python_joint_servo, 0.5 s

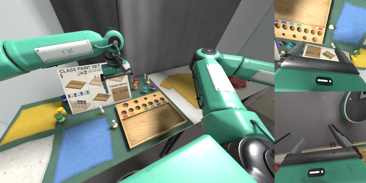R joints 100 33 81 117 81 90 29, 80 -684 141, 0 0 -100, 0 100 0, 110. L joints 109 7 -88 92 -71 94 -93, 492 -91 246, 0 0 -100, -1 100 0, 110. Torso joints 572. Base. Camera 132 -36 531, 69 -29 -66, -39 -92 0
right.servo_j([1.745, 0.573, 1.410, 2.047, 1.411, 1.562, 0.511])
right.gripper.move(0.110)
left.servo_j([1.911, 0.120, -1.532, 1.612, -1.232, 1.634, -1.622])
left.gripper.move(0.110)
torso.move(0.572)
base.move(0.000, 0.000, 0.000)

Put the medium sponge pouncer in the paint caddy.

left.servo_j([1.915, 0.165, -1.569, 1.702, -1.235, 1.583, -1.312])
left.gripper.move(0.090)
base.move(0.000, 0.000, -0.001)
